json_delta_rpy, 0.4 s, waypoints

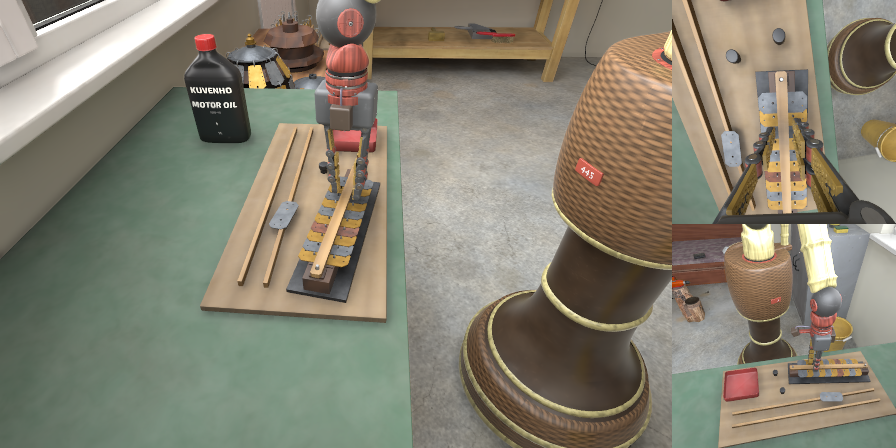R 655 -80 80, 0 0 -100, -87 48 0, 29. Camera 824 507 504, -18 -74 -65, -97 26 -2

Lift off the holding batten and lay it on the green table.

{"arm": {"position": {"x": 0.0, "y": -0.1, "z": -6.9}, "rotation": {"roll": -0.1, "pitch": 0.4, "yaw": 0.3}}}
